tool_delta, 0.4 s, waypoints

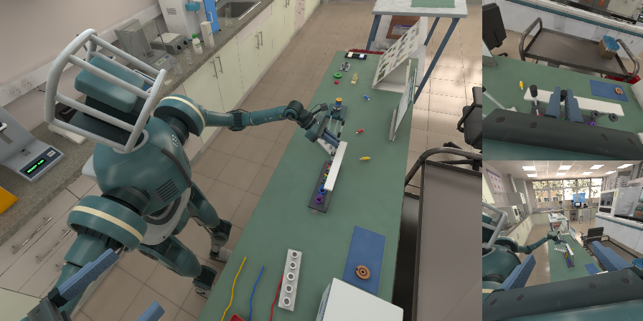R -190 321 78, 62 10 78, 78 -15 -60, 110. L 291 692 654, 75 51 -41, -48 0 -88, 10. Base. Camera 924, -9 75 65, 99 12 0

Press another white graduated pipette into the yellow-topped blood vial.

R500500500 L489500505500500500490 B500500500
